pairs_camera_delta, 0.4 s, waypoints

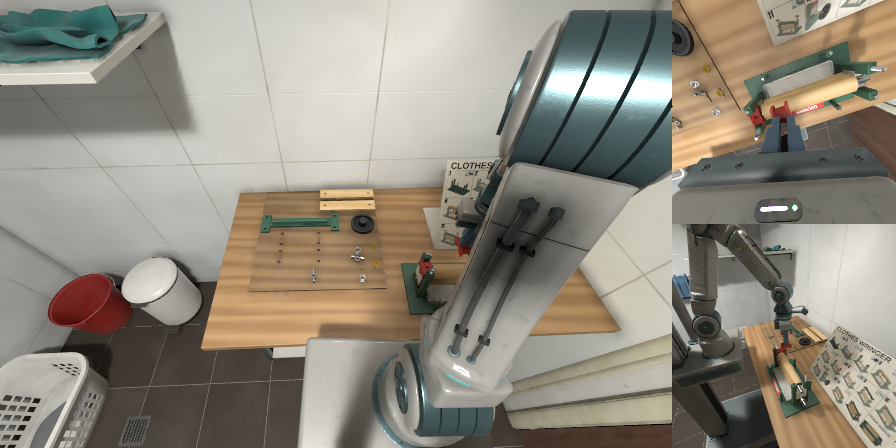R 327 43 668, -1 62 79, 97 19 -15, 9. Base. Camera 1567, 0 -62 -78

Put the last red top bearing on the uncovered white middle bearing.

position x=+172 y=+14 z=-3 rotation rx=+0.0 ry=+0.2 rz=-0.1 grip=-9
